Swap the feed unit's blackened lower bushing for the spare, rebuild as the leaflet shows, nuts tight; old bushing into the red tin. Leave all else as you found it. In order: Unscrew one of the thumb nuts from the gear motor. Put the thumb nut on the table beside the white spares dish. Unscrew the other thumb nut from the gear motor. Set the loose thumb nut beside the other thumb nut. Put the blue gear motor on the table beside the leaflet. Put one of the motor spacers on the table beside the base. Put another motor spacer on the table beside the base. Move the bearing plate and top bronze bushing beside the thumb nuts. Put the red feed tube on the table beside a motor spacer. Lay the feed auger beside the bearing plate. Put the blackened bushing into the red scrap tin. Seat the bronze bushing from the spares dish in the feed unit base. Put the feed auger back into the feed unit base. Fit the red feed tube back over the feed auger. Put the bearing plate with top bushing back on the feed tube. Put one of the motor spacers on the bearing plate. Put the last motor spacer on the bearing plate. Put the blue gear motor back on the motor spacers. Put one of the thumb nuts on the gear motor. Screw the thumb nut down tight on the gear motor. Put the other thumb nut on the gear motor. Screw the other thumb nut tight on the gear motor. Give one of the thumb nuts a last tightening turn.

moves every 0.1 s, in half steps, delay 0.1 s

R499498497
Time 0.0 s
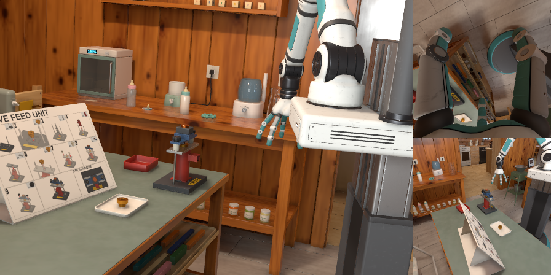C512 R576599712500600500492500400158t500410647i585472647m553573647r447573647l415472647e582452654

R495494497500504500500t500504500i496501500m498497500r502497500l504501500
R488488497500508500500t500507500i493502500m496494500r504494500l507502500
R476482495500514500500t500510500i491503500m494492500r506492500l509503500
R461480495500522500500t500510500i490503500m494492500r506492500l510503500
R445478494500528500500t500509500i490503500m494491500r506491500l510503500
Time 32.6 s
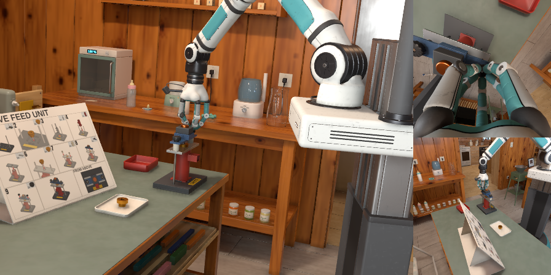C512 R493591704500600500566500575017t500484646i515495646m509514647r491513646l485495646e545461648

R501504498500392500500l500501500
R502502496500392500500
R502502496500392500500
R502504496500392500500
R502504496500392500500i500501500m503498500
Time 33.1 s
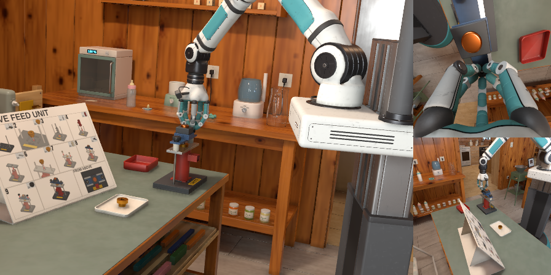C512 R494591705499600500474499597016t500484646i515494646m509514647r491513646l485495646e545461648

R502504496501392498500
R502504496501392498500t500501500
R501504498498392499500
R503504499498392499500
R503504499500392500500
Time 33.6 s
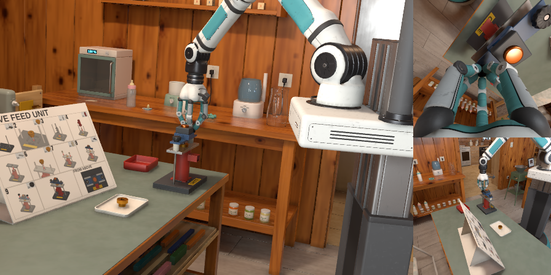C512 R493591704500600500405500531016t500484647i515495646m511512646r491513646l485494646e545461648

R502504496500392500500i500501500
R502504496500392500500r500500501l500502501
R502504496500392500500i500501501m499500500
R501504498500392500500
R502504496500392500500m499501500
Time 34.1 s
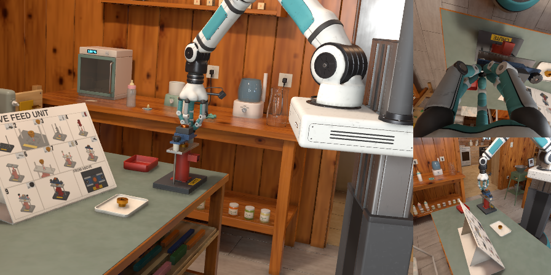C512 R493591705500600500428500431016t500484646i516496647m511512647r490513647l486494647e545461648

R502504496500402500500i500499500m499501500
R502506496500440500500
Rl499503500
Ri499498500l498503500
Rr500501500
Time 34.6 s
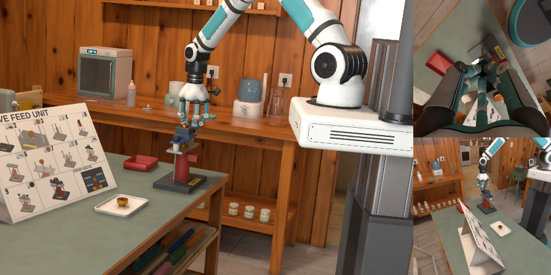C512 R493591705500600500466500406016t500484646i516496647m510513647r491513647l486495647e545461648

R504504497
R504496497
R504490497500508500500
R501490498500546500500l499500500
R501492498500586500500l500498500
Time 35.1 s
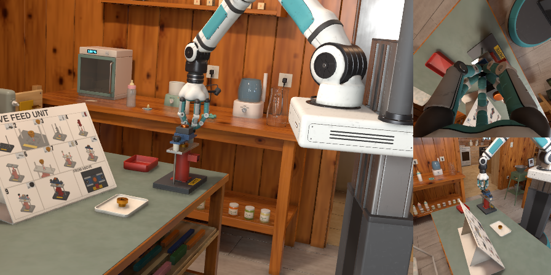C512 R493590704500600500453500412016t500484646i515494647m510513647r491513647l484497647e546460647

R503496499500602500500i500501500l501498500
R503498499500604500500
R503498499500606500500
R501498498500606500500
R501498498500606500500
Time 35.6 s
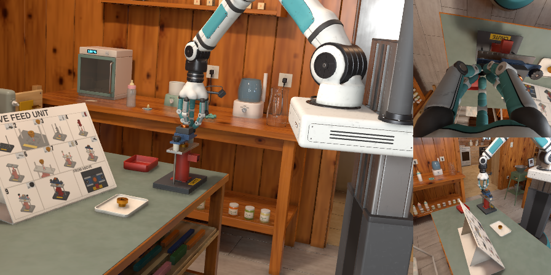C512 R494590704500600500402500480016t500484646i515495647m510513647r491513647l485495647e546460647

R501498498500606500500
R503498499500606500500
R503498499500606500500
R503498499499606502500
R503498499501604503500
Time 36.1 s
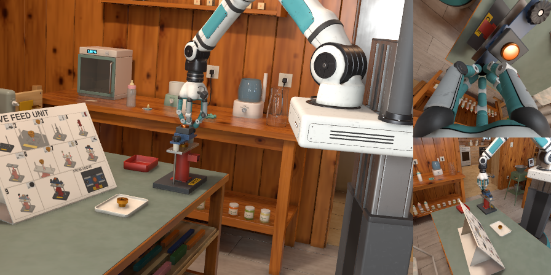C512 R494590704500600500429500571016t500484646i515495647m510513647r491513647l485495647e546460647

R503498499500604500500
R501498498500606500500
R501498498500606500500
R502498496500606500500
R504498497500606500500
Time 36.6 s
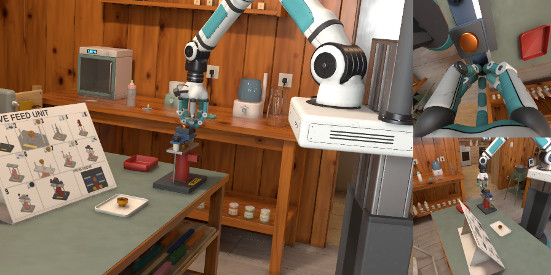C512 R493590704500600500520500598016t500484646i515495647m510513647r491513647l485495647e546460647

R503498499500606500500
R503498499500606500500
R501498498500604500500
R501498498500604500500
R501498498502606501500
